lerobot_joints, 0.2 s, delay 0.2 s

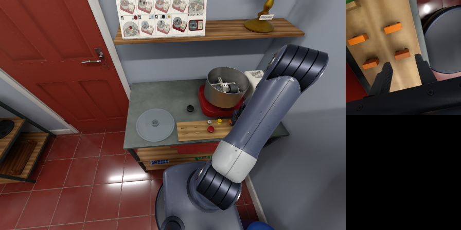R joints 41 50 97 -1 34 -129, 371 -273 51, -1 0 -100, -100 2 1, 42. Torso joints 539. Base. Camera 12 145 773, 57 -6 -82, -11 -99 0
{"j1.pos": 41.1, "j2.pos": 49.6, "j3.pos": 97.2, "j4.pos": -0.6, "j5.pos": 34.0, "j6.pos": -129.5, "grip.pos": 39, "t1.pos": 538.5, "forward.pos": 0.0, "left.pos": 0.0, "turn_left.pos": 0.0}

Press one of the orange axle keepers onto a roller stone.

{"j1.pos": 41.2, "j2.pos": 52.6, "j3.pos": 96.8, "j4.pos": -0.8, "j5.pos": 31.2, "j6.pos": -129.4, "grip.pos": 39, "t1.pos": 538.6, "forward.pos": 0.0, "left.pos": 0.0, "turn_left.pos": 0.0}
